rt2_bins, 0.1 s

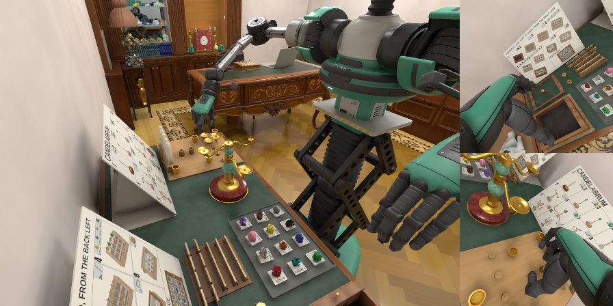R 467 -292 147, -1 0 -100, 78 63 -1, 33, tips 15 14 109, 15 80 110, 6 43 74, -10 40 66, -22 40 59. L 395 429 315, 0 1 -100, -100 0 0, 96, tips 15 12 123, 21 -106 124, 4 -106 125, -13 -107 122, -28 -104 102. Base. Camera 734 544 579, -34 -77 -53, -91 41 0

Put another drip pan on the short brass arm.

0 122 113 119 128 128 121 167 128 128 128 128 128 128 128 128 128 128 128 128 128 128 128 128 128 128 128 128 128 0 128 128 128 128 128 128 128 128 128 128 128 128 128 128 128 128 128 128
